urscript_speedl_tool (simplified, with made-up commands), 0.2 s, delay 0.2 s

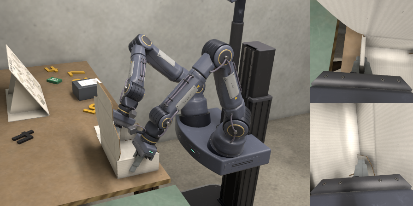R -167 792 1292, -43 83 -36, -78 -54 -31, 0. L -67 807 1119, -46 87 -18, -37 0 93, 9. Base. Camera 844, 1 43 90, 100 -2 0

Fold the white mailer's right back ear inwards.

right: speedl(in_tool([-0.032, 0.006, -0.163, 0.21, 0.43, -0.30]), a=5)
right: rq_move(255)
left: speedl(in_tool([0.000, 0.000, 0.000, 0.00, 0.00, 0.00]), a=5)
left: rq_move(255)
set_base([0.000, 0.000, 0.00])
